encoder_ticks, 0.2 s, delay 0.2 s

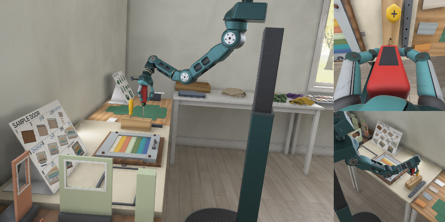R joints 15 41 70 41 -104 106, 594 -71 1011, 1 -1 -100, -33 -94 1, 36, tips 0 -31 152, 25 15 152, -17 10 151. Torso joints 778. Base. Camera -37 1610 1379, 27 -93 -24, -96 -29 7
2224,2517,2849,2514,866,3259,36,0,-31,152,25,15,152,-17,10,151,778,0,0,2048

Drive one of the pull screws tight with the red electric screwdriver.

2132,2443,3055,2542,777,3364,22,0,-1,137,-12,-6,127,16,-9,126,778,0,0,2048
